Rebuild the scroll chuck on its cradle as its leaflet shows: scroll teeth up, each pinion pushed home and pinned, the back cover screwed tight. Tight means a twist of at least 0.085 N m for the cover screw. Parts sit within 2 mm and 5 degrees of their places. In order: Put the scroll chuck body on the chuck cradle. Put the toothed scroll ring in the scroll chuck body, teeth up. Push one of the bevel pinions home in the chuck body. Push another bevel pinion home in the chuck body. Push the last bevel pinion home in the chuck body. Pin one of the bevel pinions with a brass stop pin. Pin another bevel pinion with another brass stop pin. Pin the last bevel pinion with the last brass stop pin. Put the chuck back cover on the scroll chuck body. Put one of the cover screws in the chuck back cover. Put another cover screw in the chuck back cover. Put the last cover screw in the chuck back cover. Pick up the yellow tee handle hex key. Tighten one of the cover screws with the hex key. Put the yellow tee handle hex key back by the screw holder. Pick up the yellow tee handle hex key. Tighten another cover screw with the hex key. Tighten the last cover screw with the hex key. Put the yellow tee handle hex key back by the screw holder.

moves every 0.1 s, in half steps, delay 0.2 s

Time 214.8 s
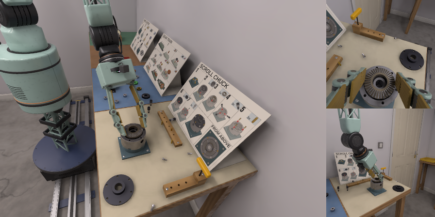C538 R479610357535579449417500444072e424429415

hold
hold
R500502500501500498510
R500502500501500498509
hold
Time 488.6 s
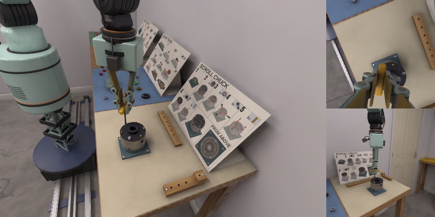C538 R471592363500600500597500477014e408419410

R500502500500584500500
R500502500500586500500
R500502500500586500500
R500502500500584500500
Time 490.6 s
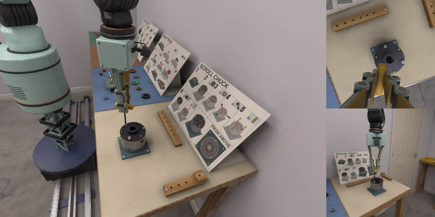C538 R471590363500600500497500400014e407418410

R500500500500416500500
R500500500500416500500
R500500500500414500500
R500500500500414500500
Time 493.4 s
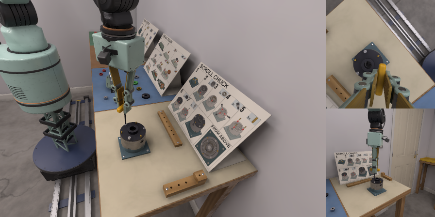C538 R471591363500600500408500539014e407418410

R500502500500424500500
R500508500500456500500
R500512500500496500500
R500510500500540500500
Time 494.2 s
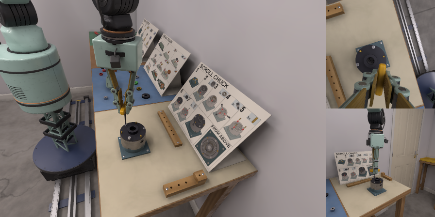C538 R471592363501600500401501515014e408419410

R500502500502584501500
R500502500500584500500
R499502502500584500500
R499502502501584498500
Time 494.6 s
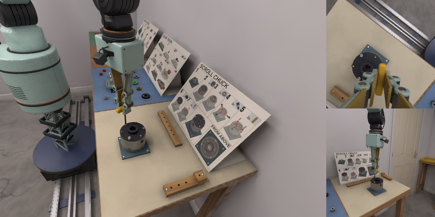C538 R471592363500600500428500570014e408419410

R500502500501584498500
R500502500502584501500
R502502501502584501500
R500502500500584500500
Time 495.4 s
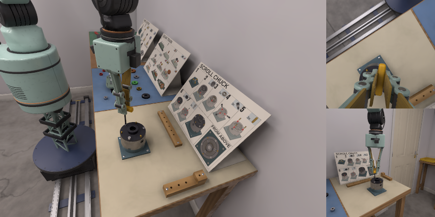C538 R471592363501600499541500591014e408419410

R500502500500584500500
R500502500500584497500
R500502500500584500500
R500502500500584500500
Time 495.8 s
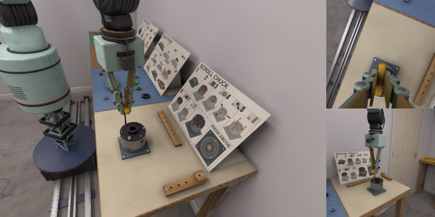C538 R471592363500600499586500551014e408419410

R500502500500584500500
R500502500500584500500
R500502500501584498500
R500502500500584500500
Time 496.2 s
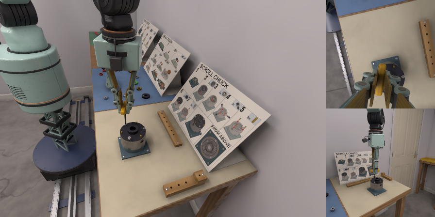C538 R471592363500600499600500492014e408419410

R500502500500584500500
R500502500502586501500
R500502500500584500500
R500502500501584498500
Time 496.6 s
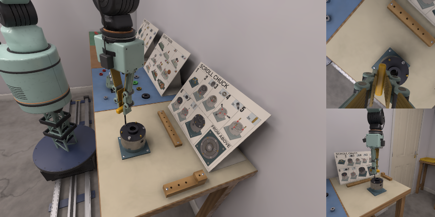C538 R471592363500600499577499436014e408419410

R500502500500584500500
R501502498500584500500
R500502500500584500500
R500502500500586500500
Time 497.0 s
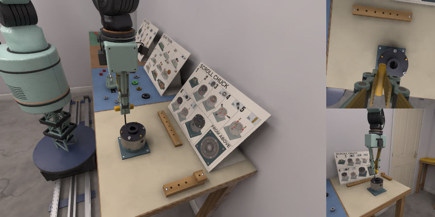C538 R471592363500600500527500404014e408419410

R500502500501584498500
R500502500500574500500
R500502500500544500500
hold
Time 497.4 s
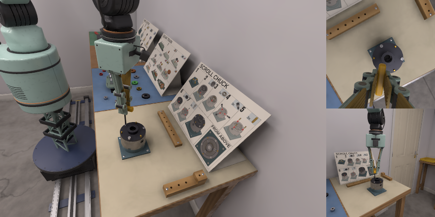C538 R471592363500600500467500406014e408419410

hold
R500494500502486501500
R500488500500468500500
R500488500500444500500
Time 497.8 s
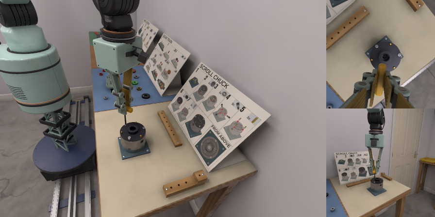C538 R471592363500600500456500410014e408419410

R500496500500426500500
R500500500500416500500
R500500500500414500500
R500498500500416500500
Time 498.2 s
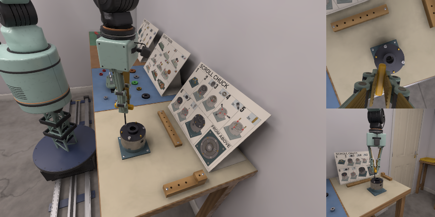C538 R471591363500600500497500400014e407418410

R500500500500416500500
R500500500500414500500
R500500500500414500500
R500500500500414500500
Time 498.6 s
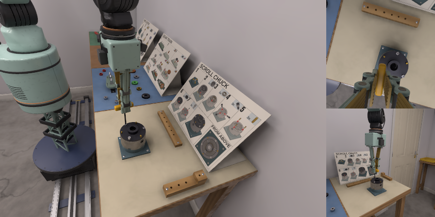C538 R471591363500600500556500417014e407418410

R499500502499416502500
R499500502500416500500
R500500500500414500500
R500500500500414500500
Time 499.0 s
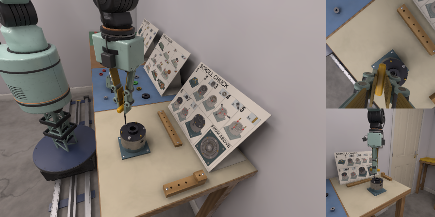C538 R471591364500600500593500464014e407418410

R500500500500414500500
R500500500499416502500
R500498500500416500500
R500500500500414500500
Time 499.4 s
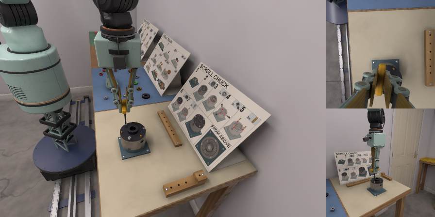C538 R471591364501600500597500526014e407418410

R498500499500414500500
R500500500500414500500
R500500500500416500500
R500500500499414502500
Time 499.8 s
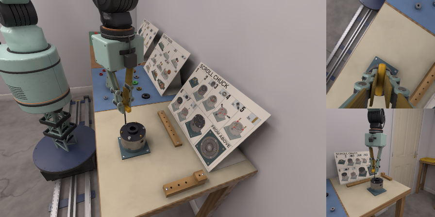C538 R471591363500600500564500577014e407418410

R500500500499414502500
R500500500500414500500
R501500498500416500500
R501500498500416500500
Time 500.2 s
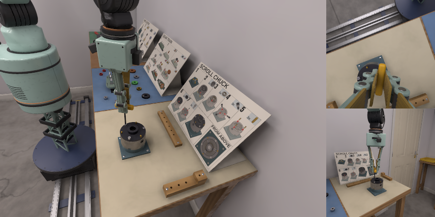C538 R471591364500600500507500600014e408418410

R500500500500414500500
R500498500500414500500
R500500500500414500500
R500500500500414500500
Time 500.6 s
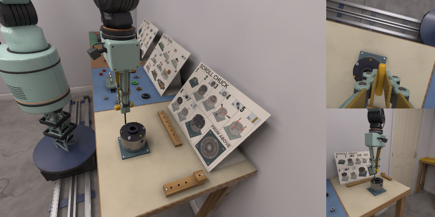C538 R471591363500600500448500585014e408418410

R500500500500414500500
R500498500500416500500
R500500500500416500500
R500500500500414500500
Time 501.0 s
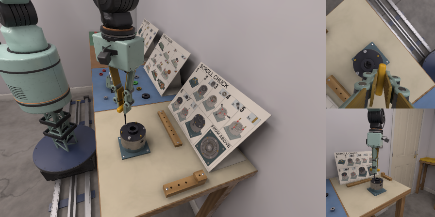C538 R471591363500600500408500539014e407418410

R500502500500424500500
R500508500500456500500
R501512498500496500500
R500510500500538500500
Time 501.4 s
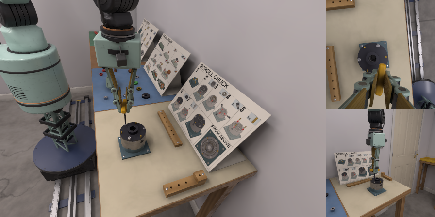C538 R471591363500600500401500484014e407418410

R500504500500568500500
R499502502500582500500
R500502500500584500500
R500502500500584500500
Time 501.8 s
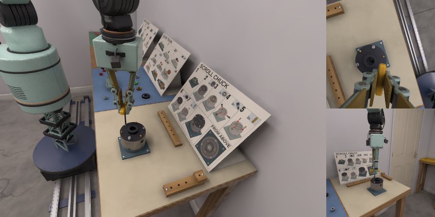C538 R471592363500600499401500515014e408419410

R500502500501584498500
R500502500501584498500
R499502502501584498500
R499502502500584500500
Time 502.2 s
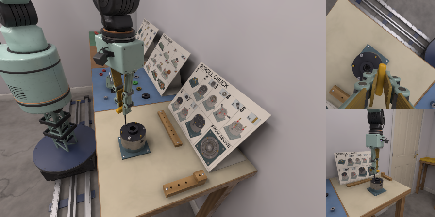C538 R471592363500600500428501569014e408419410

R500502500502584501500
R500502500502584501500
R500502500502584501500
R499502502500584500500
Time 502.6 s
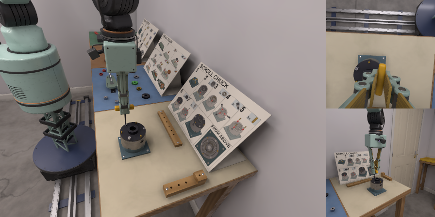C538 R471592363500600499480501598014e408419410

R499502502500584500500
R500502500500582500500
R500502500502582501500
R500502500502584501500
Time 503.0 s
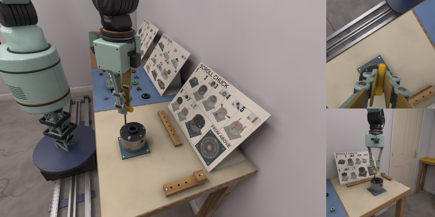C538 R471592363501600499540500592014e408419410

R499502502500584500500
R499502502500584500500
R500502500500584500500
R500502500503584500500
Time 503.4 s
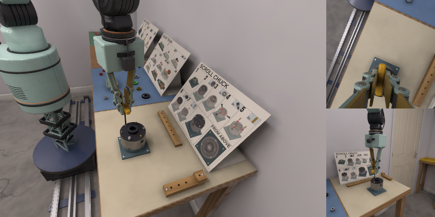C538 R471592363500600499585500553014e408419410

R500502500503584500500
R500502500500584500500
R502502501500584500500
R502502501502582501500
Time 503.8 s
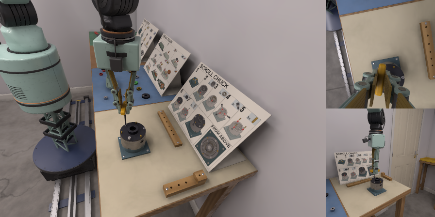C538 R471592363501600500600499495014e408419410

R500502500503582500500
R500502500503584500500
R500502500501584498500
R500502500500584500500
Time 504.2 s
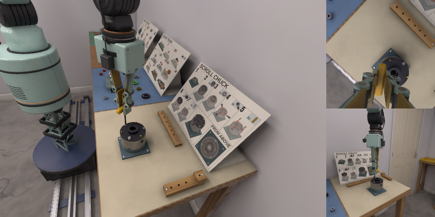C538 R471592363500600500580500440014e408419410

R500502500500584500500
R500502500500582500500
R500502500500574500500
R500502500500564500500
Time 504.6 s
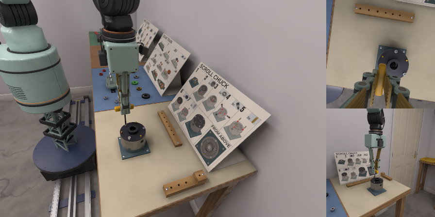C538 R471593363500600499531499405014e408419410

R500502500502558501500
R500502500500554500500
R500502500500536500500
hold
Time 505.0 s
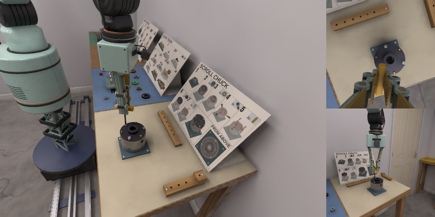C538 R471593363500600500486500401014e408419410

hold
hold
R499502502500478500500
R500500500500458500500
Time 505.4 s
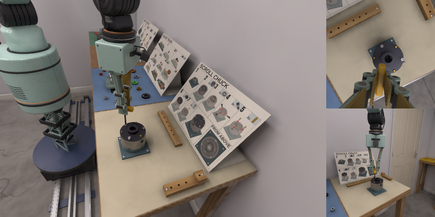C538 R471593363500600500476500403014e408419410

R500496500500466500500
R501490498502486501500
R503484493
R505482484500498500500
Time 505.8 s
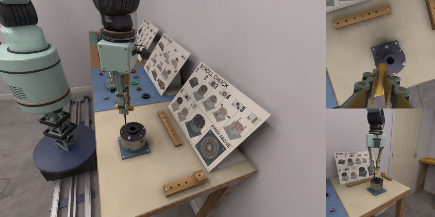C538 R471592363500600499495499400014e408419410

R507488482500484500500
R504496485500466500500
R506500487500444500500
R506498487500426500500
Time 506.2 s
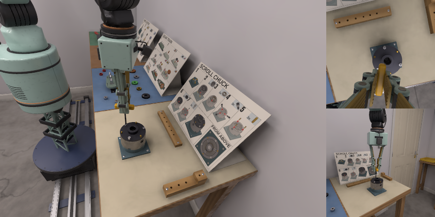C538 R472589361500600500503500400014e407418409

R504498488500418500500
R504498488498418499500
R504498488498418499500
R506498487500416500500
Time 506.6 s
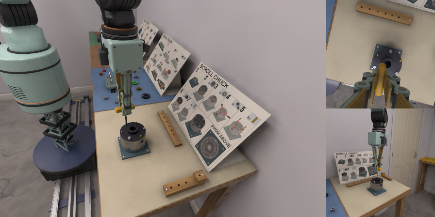C538 R473589358500600500553500415014e408420408

R506500487500416500500
R506498487500416500500
R504496488500418500500
R504498488498418499500
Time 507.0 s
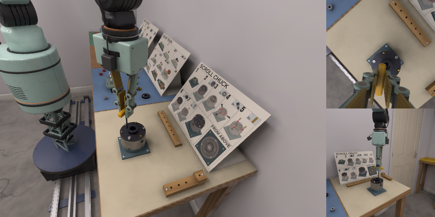C538 R474589355500600500592500460014e408420407

R504500488498416499500
R504500488500416500500
R503498490499416502500
R503500490499418502500
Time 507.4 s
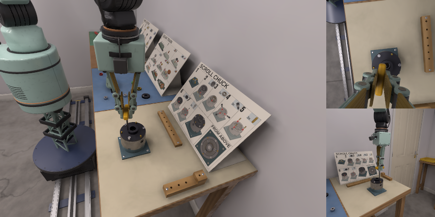C538 R475588353501600500598499519014e408421405

R502500491500416500500
R503502490500416500500
R503502490500416500500
R503500490500416500500
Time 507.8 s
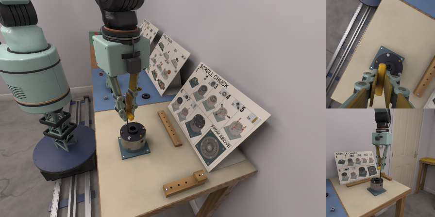C538 R476588351500600500570500572014e409422404

R503500490500416500500
R504500488500418500500
R504500488498416499500
R503500490498416499500
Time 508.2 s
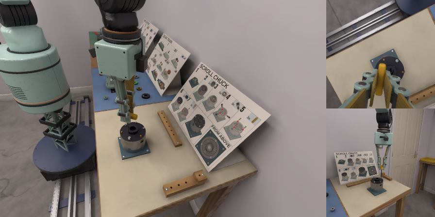C538 R476589349500600500516500599014e409423403

R503500493498416499500
R503500493500416500500
R502500494500416500500
R501500496500416500500
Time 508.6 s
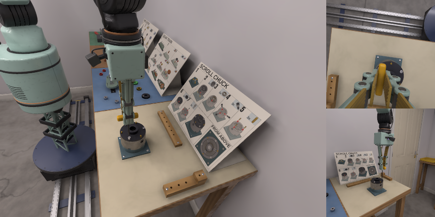C538 R477589347500600500457500590014e409424402

R501502498500416500500
R501502498500416500500
R501502498500416500500
R500500500500416500500
